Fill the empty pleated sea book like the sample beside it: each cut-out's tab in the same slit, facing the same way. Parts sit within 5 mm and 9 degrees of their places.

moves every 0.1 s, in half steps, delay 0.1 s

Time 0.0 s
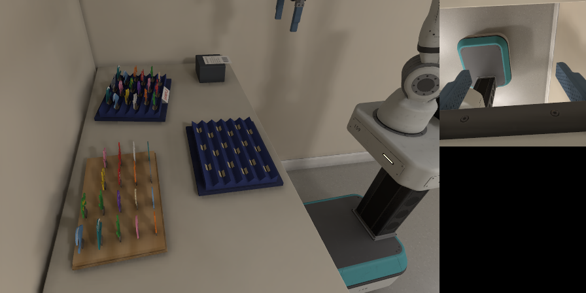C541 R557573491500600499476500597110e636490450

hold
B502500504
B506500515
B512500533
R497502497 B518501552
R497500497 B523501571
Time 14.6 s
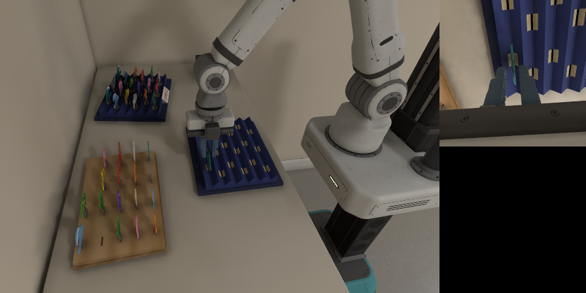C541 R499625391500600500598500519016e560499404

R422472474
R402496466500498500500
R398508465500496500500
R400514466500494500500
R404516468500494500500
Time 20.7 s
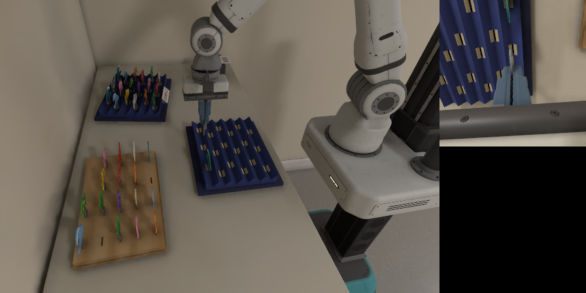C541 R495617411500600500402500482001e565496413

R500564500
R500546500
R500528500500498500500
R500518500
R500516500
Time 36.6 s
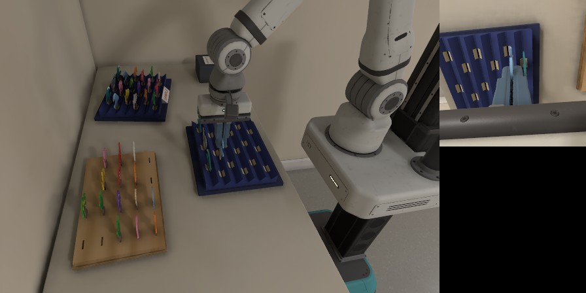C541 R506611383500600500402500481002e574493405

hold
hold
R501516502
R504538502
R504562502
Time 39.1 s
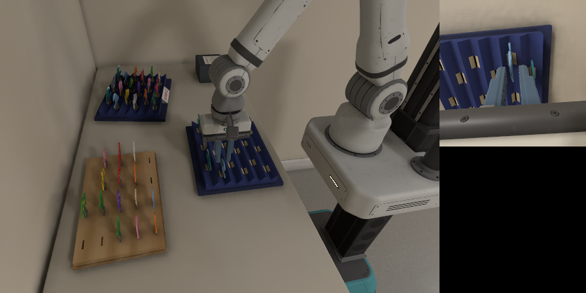C541 R508623384500600500402500481016e567496402

R426482426
R420500418500498500500
R417508418
R418512420498496501500
R419512417
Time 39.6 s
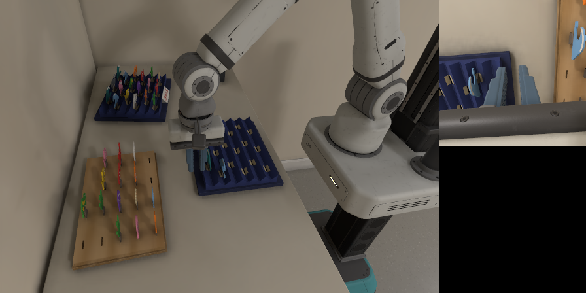C541 R490618366501600500402501480016e557503394

R420510418498496501500
R420510418
R420512421
R430510431500498500500
R447508448
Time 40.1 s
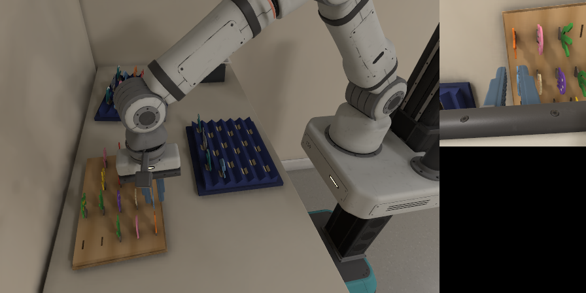C541 R469620345501600500403501478016e541518382

R469504469
hold
R497498497
hold
hold
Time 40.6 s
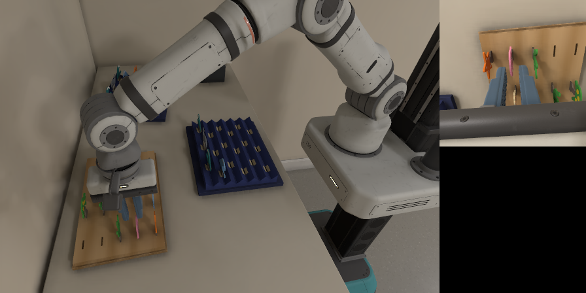C541 R462621338501600500403501477016e536526377

R501512502
R503526503
R503542503
R501546502500500503500
R500540500
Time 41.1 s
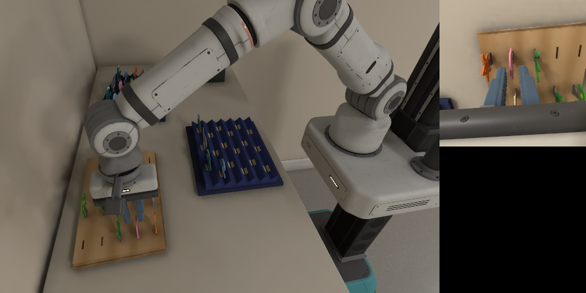C541 R462625338501600500403501477016e535528377

R500526500
R500512500
hold
hold
R500500500500500500484
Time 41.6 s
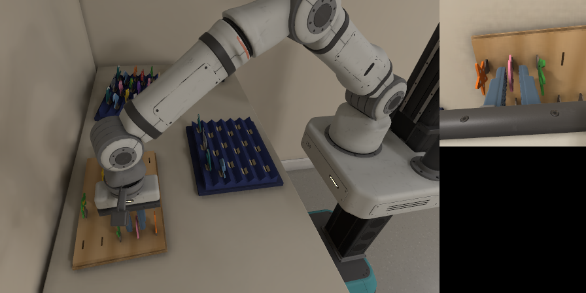C541 R462632338500600500403500477016e534530376

hold
hold
hold
hold
hold
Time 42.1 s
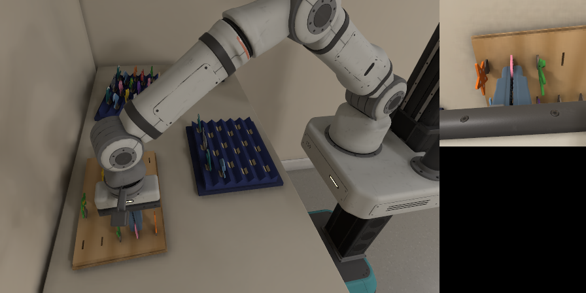C541 R462632338500600500403500477002e534530376

R500484500
R500466500
R501440502
R504422507
R516412526
R530416546
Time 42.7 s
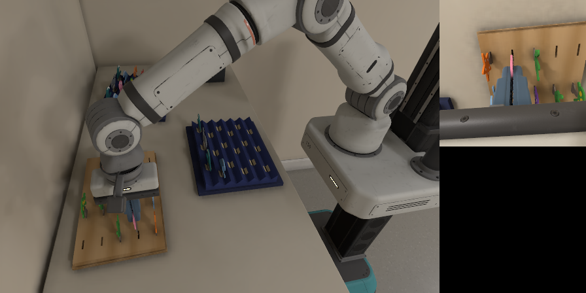C541 R462622339499600500403499477002e537525378

R545438567
R553464583502502499500
R558488592
R560500595500502497500
R560504595499502498500
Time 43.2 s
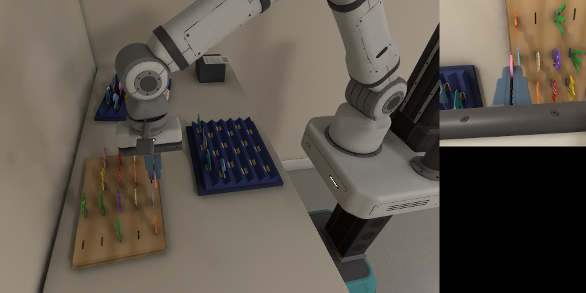C541 R473609356499600500403499478002e549509389

R560504595500502500500
R562504594
R561506593502502499500
R559506594502504499500
R559504594
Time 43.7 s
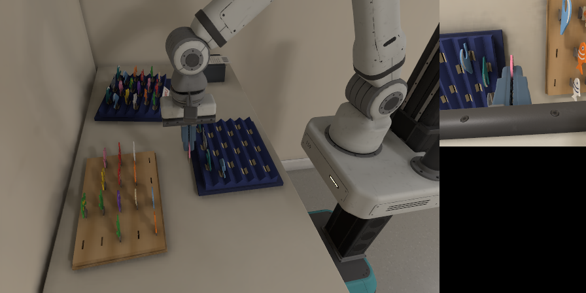C541 R489610380500600499402499479002e561499402

R559504594
R557504588500502500500
R546504571
R533502550
R516502526
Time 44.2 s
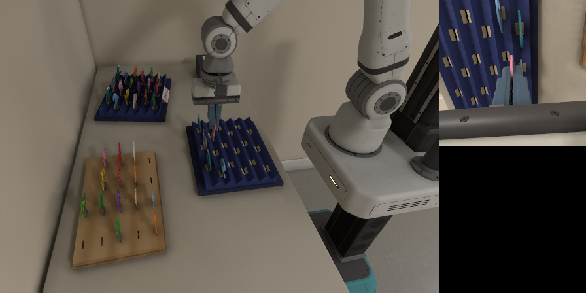C541 R502612401499600499402499481002e573493411

hold
hold
hold
R499516498
R499536498
